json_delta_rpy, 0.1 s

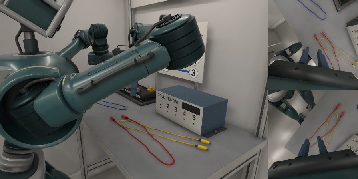R 344 -38 216, -13 7 -99, 47 88 0, 28. L 285 164 226, 8 13 -99, 83 -56 -1, 28. Base. Camera 88 -644 424, 37 88 -29, 92 -40 -1

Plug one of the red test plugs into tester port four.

{"right": {"position": {"x": 5.0, "y": 18.0, "z": -13.5}, "rotation": {"roll": 0.5, "pitch": 0.5, "yaw": -3.5}}, "left": {"position": {"x": -0.3, "y": 7.9, "z": -4.9}, "rotation": {"roll": 0.1, "pitch": -0.3, "yaw": 4.0}}}
